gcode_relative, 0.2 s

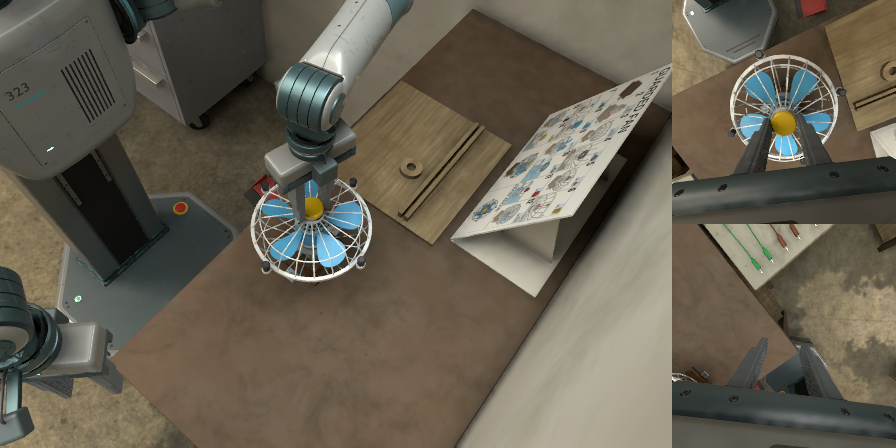R 511 -270 238, 0 0 -100, -72 -70 0, 51. L 531 142 183, -1 0 -100, 26 97 0, 39. Base. Camera 841 -210 952, -29 40 -87, 78 63 3

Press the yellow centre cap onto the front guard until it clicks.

T2 G91 G1 X0.1 Y0.0 Z-0.5 A0.0 B0.0 C0.0 S0.0
